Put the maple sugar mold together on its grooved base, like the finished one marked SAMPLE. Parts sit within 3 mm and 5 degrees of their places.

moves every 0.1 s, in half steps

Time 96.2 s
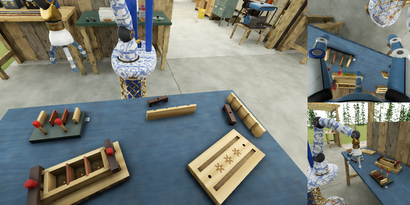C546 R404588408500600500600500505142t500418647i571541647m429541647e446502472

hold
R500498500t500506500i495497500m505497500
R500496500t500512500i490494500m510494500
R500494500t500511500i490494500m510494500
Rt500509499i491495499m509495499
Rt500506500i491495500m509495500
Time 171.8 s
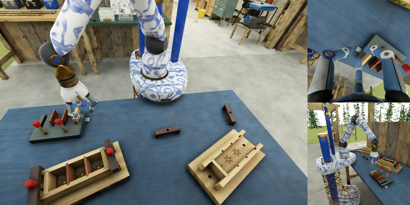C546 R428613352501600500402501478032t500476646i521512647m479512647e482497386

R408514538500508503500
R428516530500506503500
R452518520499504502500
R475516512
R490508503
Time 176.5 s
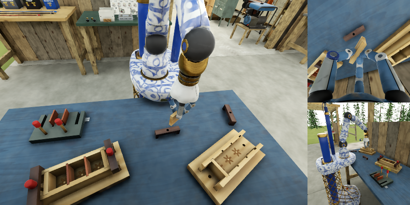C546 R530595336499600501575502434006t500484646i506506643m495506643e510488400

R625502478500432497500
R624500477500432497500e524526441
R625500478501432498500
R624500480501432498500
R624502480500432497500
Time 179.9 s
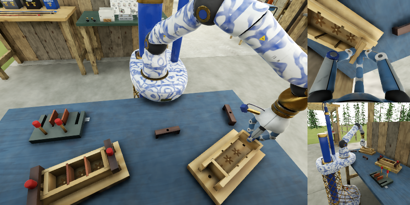C546 R600613323495600497583505556006t500484646i506506643m495506643e541518366

R499546502
R499538502
R500524500
R500510500
R500502500
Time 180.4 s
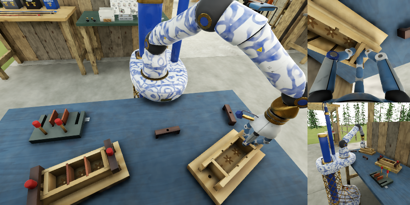C546 R600621323495600498583505556006t500484646i506506643m495506643e542521364

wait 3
R500502500t500508496i494495496m505495496
R500504500t500499500i499500500m501500500
Ri501500500m499500500
Rt500499500i501501500m499501500
Rt500499500i502501500m498501500
hold
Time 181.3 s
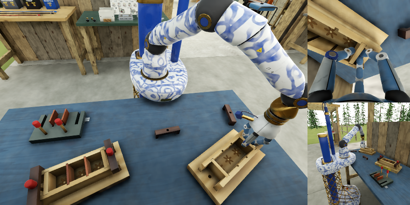C546 R600622323495600497583505556011t500481647i508508644m492508643e542522364

Rt500499500
R500496500t500495500i508503501m493503501
R500492500i512504502m491503502
R500484500t500497500m491503502
R497474500t500501500i506502502m493502502
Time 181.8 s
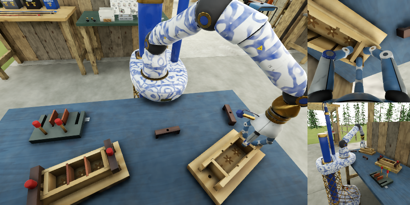C546 R600619323496600497583505556027t500476647i519511646m484511645e542521364

R486460502500506500500t500501500
R471450504500514500500t500503500i499499501m499499501
R443454509498530499500t500503499i497498499m502498499
R412464514498546499500t500507497i492495496m508495497
R392476517500556500500t500501500i499499500m501500500
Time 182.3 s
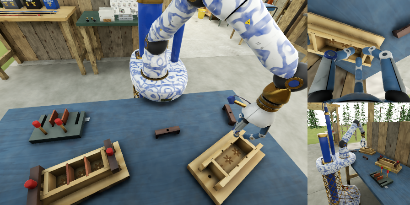C546 R584608326496600497595505531019t500482645i515509645m485508645e533508371

R384488519500560500500t500499501
R380494518500562497500
R377498519500562497500m498501501
R376500520500562500500
R379500520500562500500
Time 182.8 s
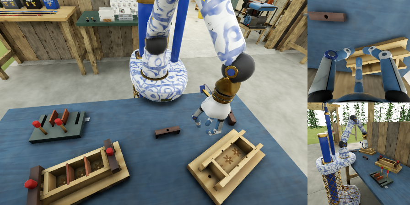C546 R551607331497600497596502472024t500480647i517510647m483510646e518495384

R380500518501562498500
R377498519501564498500
R379498520500562500500
R380500518500562500500
R380500518500562500500
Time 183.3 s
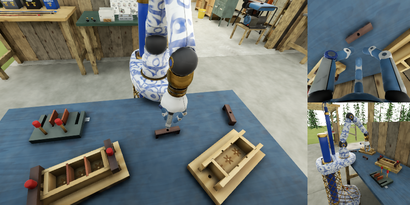C546 R517607337498600498563499422024t500480647i517510647m483510646e508489396

R379500520500562500500
R379500520500562500500
R380500518502562501500
R378500517502562501500
R378500517500560500500
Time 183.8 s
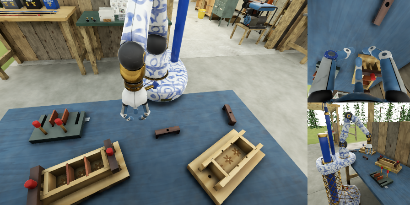C546 R484607343499600499507499400024t500480647i517510647m483510646e501488400

R379502520500562500500
R379504520500562500500
R380504518500560500500
R380504518502562501500
R377504519500562503500
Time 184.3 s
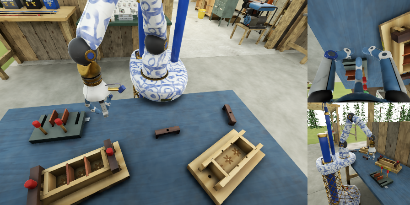C546 R450608348500600500449500414024t500480647i517510647m483510646e491491395

R379506520499562502500
R380510518500562500500
R380512518502560501500
R381514519502560501500
R387518518499558502500
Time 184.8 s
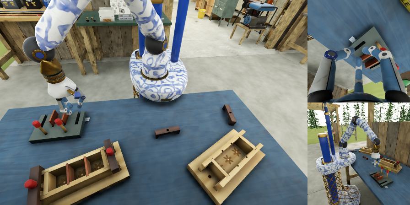C546 R417611354501600500410501457024t500480647i517510647m483510646e476500386

R404522515499550502500
R426526511499538502500
R452526505500524503500
R476522503500512503500
R493512500499504502500
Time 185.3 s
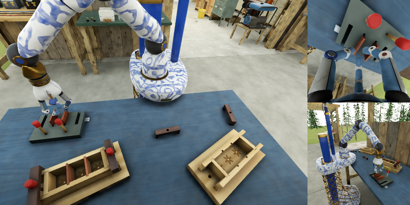C546 R402617357500600500402500483024t500480647i517510647m483510646e465509380

hold
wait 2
R500500500
hold
hold
R500508497
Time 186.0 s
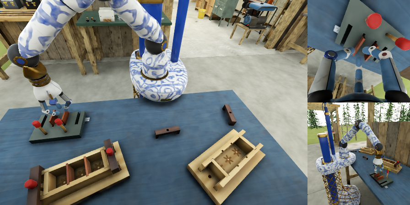C546 R402618357500600500402500482024t500480647i517510647m483510646e465509380

R499518494
R497530493
R498534496500502500500
R501528498
R501520498t500503500i498499500m502499500
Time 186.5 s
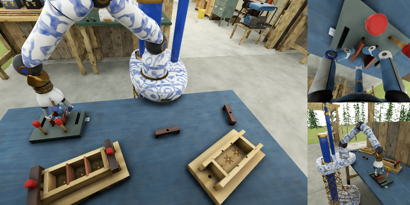C546 R401625356500600500401500483024t500480647i517510647m483510646e462513378

R500512500t500505500i496498500m504498500
R500506500t500505500
Rt500505500i496498500m504498500
Rt500505500i496497500m504497500
Rt500505500i496497500m504497500
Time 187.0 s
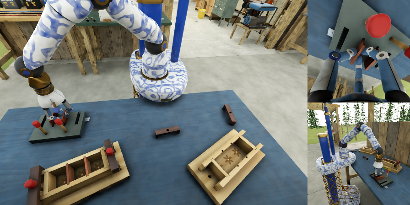C546 R401627355500600500401500483012t500487647i512507647m488507647e462514378

Rt500502500i495497500m504497500
Rt500504498i495497497m505497497
Rt500512493i486492491m513492491
R500498500t500516491i483489488m517490488
R500484500i489490492m511491492
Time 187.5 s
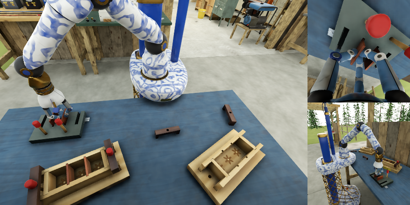C546 R401626355500600500401500483002t500489646i506506644m494506644e462514378

R500466500t500516491i489489491m511490492
R506444499m511489492
R518426495500498500500t500517491i489488491
R549422486500496500500
R578426476500494500500t500515492i486490490m514490491
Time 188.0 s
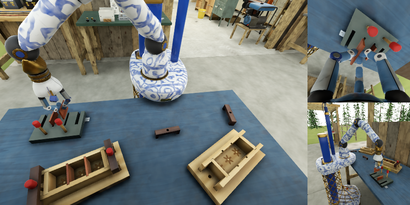C546 R409609353499600499402499481002t500489646i506505644m494505644e470505382

R601440471501492498500
R613454467501492498500m513491491
R617466465501492498500i487491491m512491491
R620474465501492498500
R623480464501492498500t500514493i488491492m511491492
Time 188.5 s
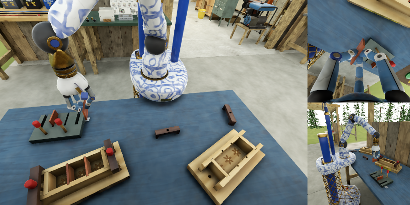C546 R440598344499600499404499474002t500489646i506505644m494505644e490493390

R624484463501492498500
R624488463501490498500
R625492465500490500500
R625494465500492500500t500513493i489492492m510492493
R623496464501492498500
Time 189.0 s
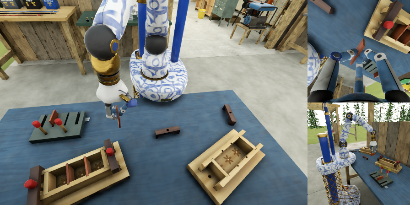C546 R475595334498600500406498466002t500489647i506506645m494506644e502489396

R623498464500492497500t500512494i490492493
R623500464500492497500m509493494
R622500466501490498500
R623500464500490500500
R623500464498492499500
